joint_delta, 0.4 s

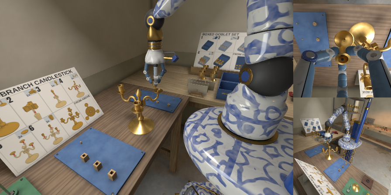R joints 46 17 49 119 -18 50 -57, 435 -22 1014, 1 -1 -100, 33 95 -1, 18, tips 0 -15 146, 15 8 145, -17 10 146. Torso joints 571. Base. Camera 65 452 1274, 58 -64 -50, -76 -65 -5

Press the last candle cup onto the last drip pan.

R502491506516512494499485t500518489i475488484m526485483 B500500500
